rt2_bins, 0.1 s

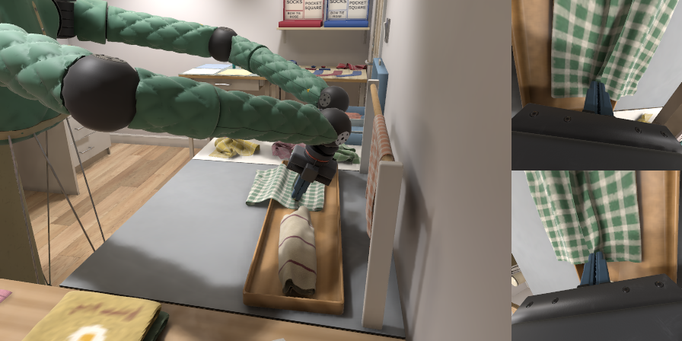R 866 -111 42, -35 22 -91, 93 -6 -37, 1. L 879 89 42, -38 -4 -93, -93 5 38, 2. Base. Camera 875 -1063 494, -11 92 -38, 99 12 -1

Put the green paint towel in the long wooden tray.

0 128 128 125 128 130 128 252 128 128 126 128 129 128 248 128 128 128
